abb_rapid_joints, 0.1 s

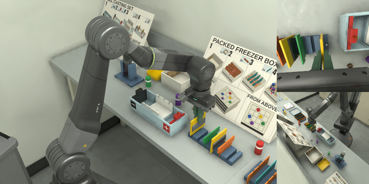R joints 27 34 81 0 65 -9, 485 -287 93, 0 -1 -100, 31 95 -1, 5. Torso joints 349. Camera -369 -595 906, 66 45 -60, 52 -85 -6
MoveAbsJ [26.5,34.3,80.6,-0.3,65.0,-8.6], vmax, fine, tool0;
g_MoveTo 4.9;
Set_torso [349.1];

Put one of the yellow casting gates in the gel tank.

MoveAbsJ [25.5,30.5,78.2,-0.3,70.7,-7.6], vmax, fine, tool0;
g_MoveTo 0.4;
